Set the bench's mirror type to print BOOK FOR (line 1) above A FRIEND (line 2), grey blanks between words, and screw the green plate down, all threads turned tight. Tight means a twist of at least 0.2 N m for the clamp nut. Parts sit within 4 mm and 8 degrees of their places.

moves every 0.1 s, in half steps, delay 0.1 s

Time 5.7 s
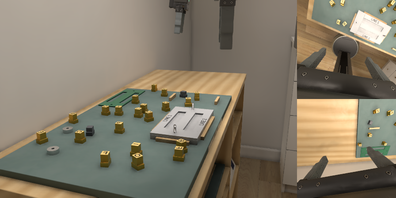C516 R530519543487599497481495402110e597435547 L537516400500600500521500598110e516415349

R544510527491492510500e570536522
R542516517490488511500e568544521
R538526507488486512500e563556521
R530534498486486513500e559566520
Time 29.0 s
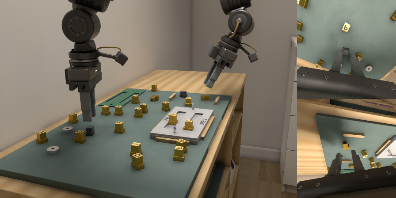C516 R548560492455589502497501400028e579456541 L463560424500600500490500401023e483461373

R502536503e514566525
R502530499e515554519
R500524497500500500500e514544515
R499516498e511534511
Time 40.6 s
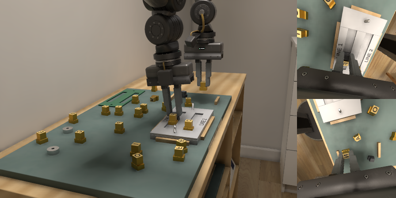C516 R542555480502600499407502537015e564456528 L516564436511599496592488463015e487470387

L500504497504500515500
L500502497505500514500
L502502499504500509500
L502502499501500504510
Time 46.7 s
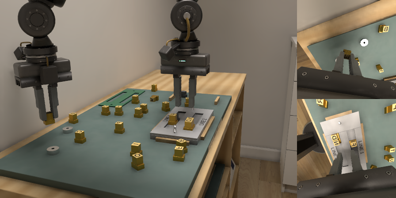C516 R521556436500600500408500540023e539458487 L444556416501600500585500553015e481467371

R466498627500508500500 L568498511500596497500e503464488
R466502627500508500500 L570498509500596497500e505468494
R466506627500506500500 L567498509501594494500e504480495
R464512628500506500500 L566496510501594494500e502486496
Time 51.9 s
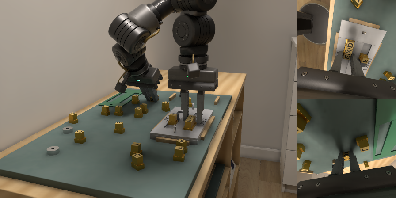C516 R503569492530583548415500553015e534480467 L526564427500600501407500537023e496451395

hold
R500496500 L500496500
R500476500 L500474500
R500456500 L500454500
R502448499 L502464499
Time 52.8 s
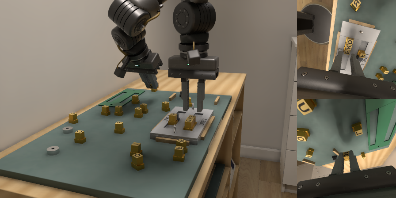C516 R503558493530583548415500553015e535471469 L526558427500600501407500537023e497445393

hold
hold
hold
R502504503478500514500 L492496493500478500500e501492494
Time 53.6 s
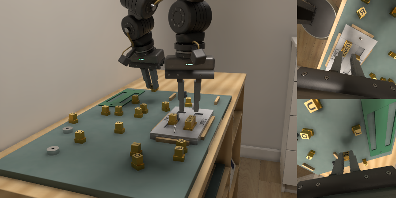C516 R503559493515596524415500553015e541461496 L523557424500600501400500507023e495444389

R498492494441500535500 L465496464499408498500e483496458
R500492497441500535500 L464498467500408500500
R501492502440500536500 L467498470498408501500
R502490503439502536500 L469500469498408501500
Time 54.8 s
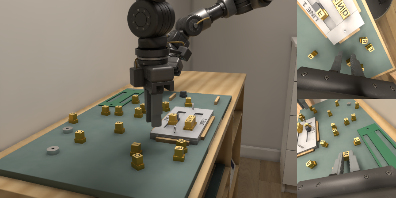C516 R503562494459562433415501552015e589490549 L501557404500600500542500409023e482451357

R503512500 L469510469500412500500e492522456
L473510475500426500500e489536456
R499502498500500500513 L480510480500444500500
L489506489500470500500
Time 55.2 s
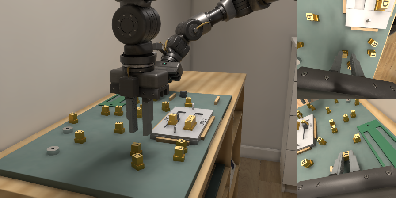C516 R504566494459562433415500552015e589492548 L494559397500600500588500453023e480456348

hold
hold
R504496505
R514478522
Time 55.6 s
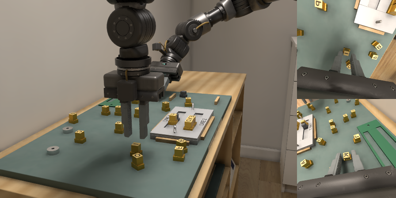C516 R503566494459562433415500552028e589492548 L492560396500600500594500465023e480457346

R525458539
R519448531
R507454510503500498500
R496474491520500487500
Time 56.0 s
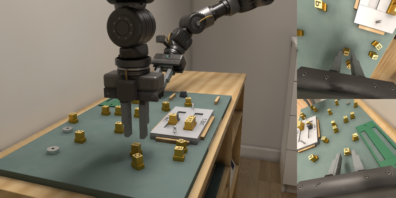C516 R507558499459562434415500553028e594487551 L492560396500600500594500465023e480457346

R491498484539500475495
R488508481550500470500
R491508484553500467500e401424440
R493506488553498467500e391430420
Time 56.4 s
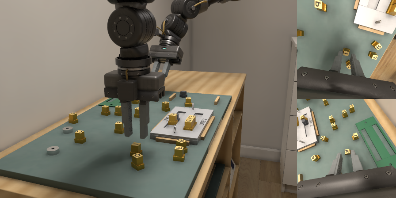C516 R505556497470582451415500553023e583475546 L492560396500600500594500465023e480457346

R493504490553500470500e393436406
R492502489553500470500e392446388
R493504488550500470500
R496510491533500480500
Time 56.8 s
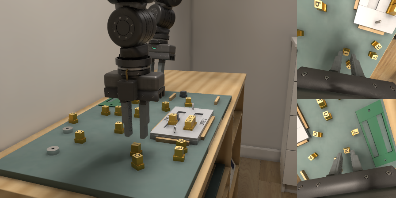C516 R504557494494599491415500553023e556460521 L492560396500600500594500465023e480457346

R499520496
R501516502
hold
hold
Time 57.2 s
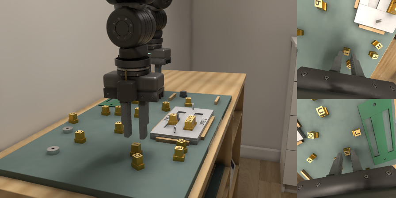C516 R503560494500600500415500553023e553461517 L492560396500600500594500465023e480457346

hold
R500500497
hold
R501510502 L501508502
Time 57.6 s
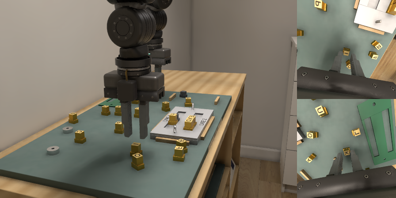C516 R503560493500600500415500553023e553461517 L492560395500600500594500465023e480457346

R500526500500504500500 L501524502
R500534497 L500534500499502498500
R499528498 L497530500
R500518500 L500520500
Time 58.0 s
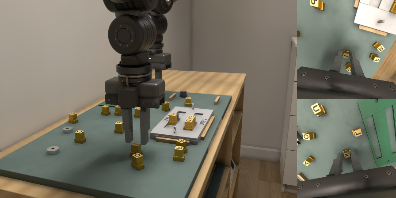C516 R503565493500600500416500554023e551466516 L492565396500600500593499464023e479462347

R501510502 L503510500
R503504500500500500477 L501504502501500502477
hold
R499500498
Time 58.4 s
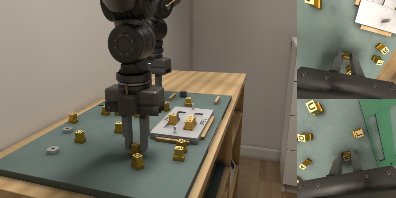C516 R503567493500600500416500554021e551467516 L492567396500600500593500464023e478463347

hold
hold
hold
R500482500 L502482499
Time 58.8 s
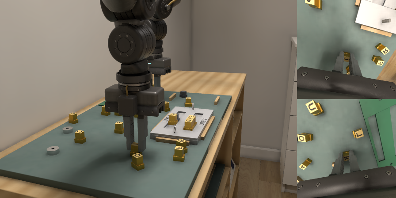C516 R503567493500600500416500554015e551467516 L492567396500600500593500464015e478463347

R500452500 L502450499
R502438493500512500500 L508438507498500497500
R509450478499534498500 L523450517496502491500e510462523
R513472465499558498500 L532470529495502486500e507474535
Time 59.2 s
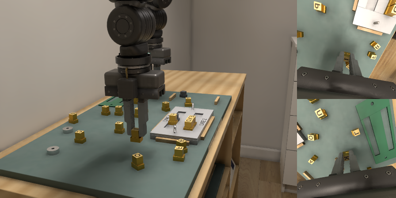C516 R504558492500600500420500560015e553462517 L494558397502600499593498464015e480457346

R514490452499578496500 L533486533493502485500
R515498443501592494500 L525496526495502486500
R517498439501596494500e484510479 L511500512
R517494437502596496500e486500478
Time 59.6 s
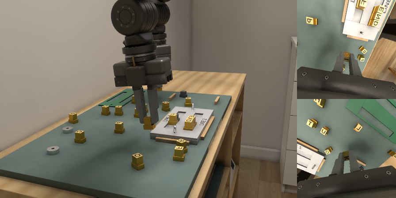C516 R507556481503600499469502595015e551463515 L500555403511599495592488463015e481454354

R517492437502596496500e485494474
R519494440502596493500e484492469 L502498499
R518496441502596493500e485492471
R516496442504596495500e483494465
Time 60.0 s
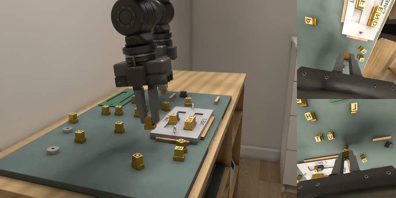C516 R511554466506600497548500588015e547462508 L500555402511599495592488463015e481454354

R518496441505594494500e483502468
R518498438505596494500e483500465
R518500438507598492500e483504465
R518502441507596492500e484500462
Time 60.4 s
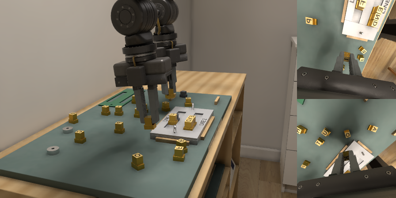C516 R514554455508600497591494542015e544461502 L500555402511599495592488463015e481454354

R516504442507596492500e484504462
R514504446507586492500e486512468
R513506457505568494500e489508473
R509508473505544496500e493496478
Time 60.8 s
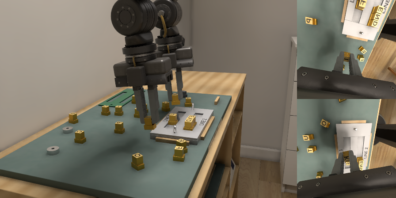C516 R517555443511599496597488477015e541463494 L500555402511599495592488463015e481454354

R504508489502520499500e497496490
R500506497
hold
R501500502
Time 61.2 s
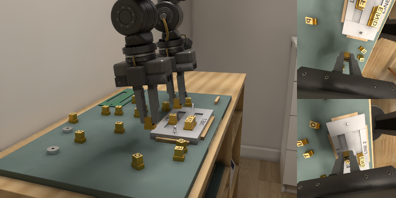C516 R518557440511599495592488463015e540463491 L500555403511599495592488463015e481454354

hold
hold
R500512500
R497524500501502502500
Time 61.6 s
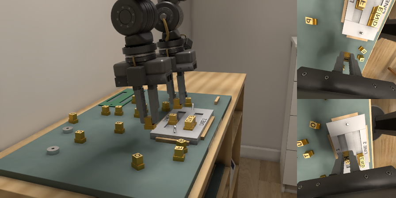C516 R518558440511599495592488463015e540464491 L500555402511599495592488463015e481454354

R497526500
R499522498500500500500
R500516497
R500510497
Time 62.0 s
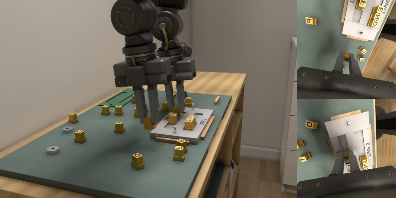C516 R518563440511599495592488463015e539468490 L500555402511599495592488463015e481454354

R497506500
R496504501
R498504501502500506500
R502504499505500514500
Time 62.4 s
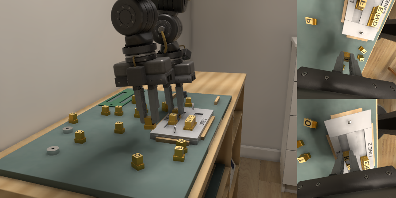C516 R517564440511599496592488463015e538468490 L500555402511599495592488463015e481454354

R502502499507500515500
R502500496504500512500
R500502497502500509500
R502502499501500504510
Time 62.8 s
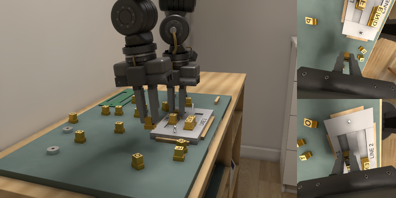C516 R517564439501600499593499463015e538468490 L500555402511599495592488463015e481454354

R500500500501500502508
hold
R500500500
R503496500
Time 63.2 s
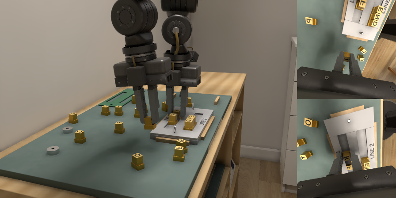C516 R517565439499600500593501463023e538468490 L500555402511599495592488463015e481454354

R503474500
R499454506500498500500 L504498505
R495460529500486500500 L520492520
R492480562500470500500e520472543 L539486541
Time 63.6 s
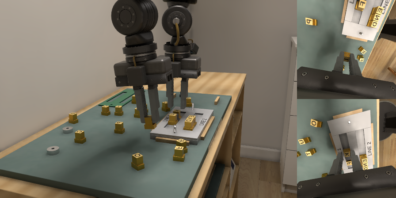C516 R517558440499600500594501465023e539464490 L501555403511599495592488463015e481454354

R486492597499452498500e530474565 L558486566
R482494622499440498500e538476576 L574490584
R480496631500436500500 L581500589
R480496631501436502500 L580508585
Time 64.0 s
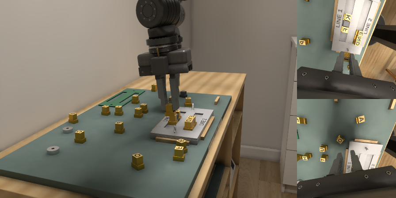C516 R514556462500600500600500502023e545458504 L514553418511599495592488463015e484453369

R480498629501434502500 L566512570
R479502627500434500500 L549514551e525512562
R478506630500434500500 L526514528e514510535
R480508629501436502500e530512543 L506510508e503506510
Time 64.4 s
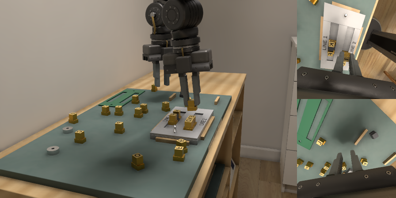C516 R509557495500600499584501554023e556455520 L527556432511599495592488463015e491457390

R479508627501436502500e527526542 L500504500502500499500
R479512621501436502500e518540534
R484514605503446500500e511542524
R488514577502460499500e503530510 L500500500
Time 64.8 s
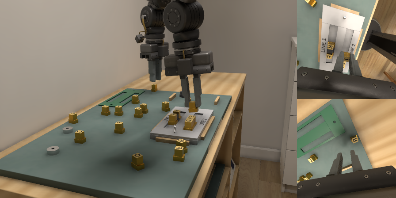C516 R505559518500600499555501583023e560460526 L527556432512599496592488463015e490457390

R493506540500478500500
hold
R500498500
hold
